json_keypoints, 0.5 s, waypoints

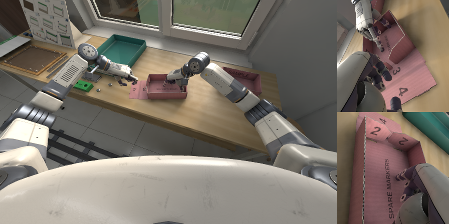R 562 -28 11, 1 0 -100, 46 89 0, 73, tips 15 -13 122, 15 107 123, 6 44 74, -10 40 66, -22 39 60. L 562 211 38, 1 -17 -99, -1 99 -17, 17, tips 17 -24 107, 17 -70 107, 6 -43 74, -10 -41 66, -22 -39 60. Base. Head 0 60. Camera 113 0 516, 50 0 -87, 0 -100 0
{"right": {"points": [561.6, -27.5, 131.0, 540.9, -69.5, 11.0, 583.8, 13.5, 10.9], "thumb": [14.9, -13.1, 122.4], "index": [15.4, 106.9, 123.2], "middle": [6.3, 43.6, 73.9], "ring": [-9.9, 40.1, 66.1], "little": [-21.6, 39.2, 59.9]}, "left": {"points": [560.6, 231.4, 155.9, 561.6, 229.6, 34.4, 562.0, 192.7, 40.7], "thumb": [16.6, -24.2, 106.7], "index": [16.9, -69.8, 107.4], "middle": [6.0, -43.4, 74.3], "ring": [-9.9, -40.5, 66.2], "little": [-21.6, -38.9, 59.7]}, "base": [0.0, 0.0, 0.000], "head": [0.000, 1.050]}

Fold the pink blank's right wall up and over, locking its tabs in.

{"right": {"points": [561.6, -28.9, 116.9, 543.5, -63.3, -3.2, 579.3, 6.5, -3.0], "thumb": [17.9, -5.7, 124.4], "index": [16.4, 109.4, 122.3], "middle": [6.4, 43.7, 73.6], "ring": [-9.9, 40.1, 66.2], "little": [-21.4, 39.2, 59.9]}, "left": {"points": [560.3, 226.8, 115.5, 560.2, 234.4, -5.8, 561.0, 195.8, -2.0], "thumb": [16.9, -23.4, 106.3], "index": [16.7, -69.5, 107.6], "middle": [6.1, -43.1, 74.8], "ring": [-9.9, -40.8, 66.3], "little": [-21.3, -38.9, 60.0]}}
